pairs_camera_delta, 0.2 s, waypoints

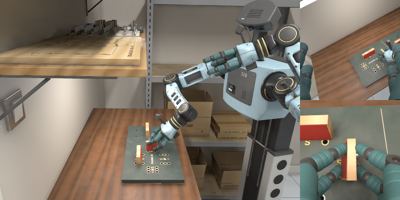R 11 203 1152, -70 68 22, -1 -33 94, 7, tips 19 -10 130, 19 13 130, -19 14 130, -19 -17 130. L 202 -105 803, -86 32 39, 40 -5 91, 112, tips 19 66 131, 19 -66 131, -19 -66 131, -19 66 131. Base. Camera 635, 2 -94 -35

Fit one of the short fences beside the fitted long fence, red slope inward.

R: position x=+0 y=+1 z=+0 rotation rx=+0.0 ry=+0.0 rz=-0.2 grip=-7 thumb thumb_x=+0 thumb_y=+2 thumb_z=-1 index index_x=+0 index_y=-5 index_z=-2 middle middle_x=+0 middle_y=-5 middle_z=-2 ring ring_x=+0 ring_y=+5 ring_z=-2 | L: position x=-1 y=+0 z=+0 | base forward=+0 left=+0 turn_left=+0.0
